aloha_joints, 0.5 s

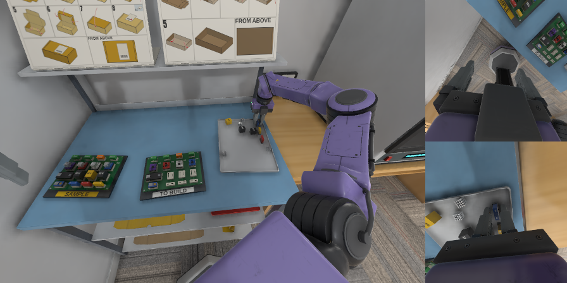R joints 128 68 29 68 87 87 -1, 495 -598 31, 0 0 -100, -57 -82 0, 22. L joints 153 43 54 100 -8 -118 84, 442 210 309, 0 0 -100, 0 -100 0, 94. Torso joints 656. Base. Head -35 48. Camera 115 -46 571, 55 -39 -74, -58 -82 0
[2.662, 0.755, 0.937, 1.751, -0.138, -2.051, 1.471, 1.00, 2.235, 1.190, 0.512, 1.186, 1.520, 1.512, -0.024, 0.23, 0.656, 0.000, 0.000, 0.000, -0.615, 0.835]

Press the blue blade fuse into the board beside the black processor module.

[2.662, 0.755, 0.937, 1.751, -0.137, -2.051, 1.471, 1.00, 2.226, 1.186, 0.515, 1.178, 1.528, 1.512, -0.029, 0.00, 0.656, 0.000, 0.000, 0.000, -0.615, 0.835]
